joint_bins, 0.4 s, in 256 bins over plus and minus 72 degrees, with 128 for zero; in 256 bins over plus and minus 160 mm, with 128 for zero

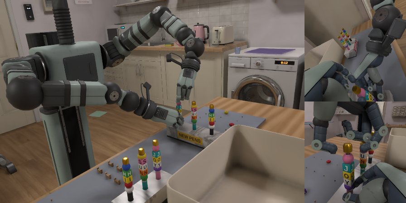R joints 88 23 79 98 22 23 -17, 540 105 67, -6 74 -67, 100 8 0, 2, tips 13 28 105, 13 49 106, 6 37 57, -8 35 50. L joints 129 28 35 87 7 -42 -58, 541 105 142, -23 -13 -97, -53 85 1, 20, tips 13 -15 90, 14 -58 91, 5 -36 59, -9 -34 54. Torso joints 643. Base. Camera 1003 -509 410, -65 69 -32, 74 67 -8

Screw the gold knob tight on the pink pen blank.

128 128 128 128 128 128 128 0 128 128 128 128 128 128 128 128 128 128 128 128 129 129 128 129 128 129 129 51 129 124 128 127 127 129 128 128 128 128 128 129 128 128 128 128
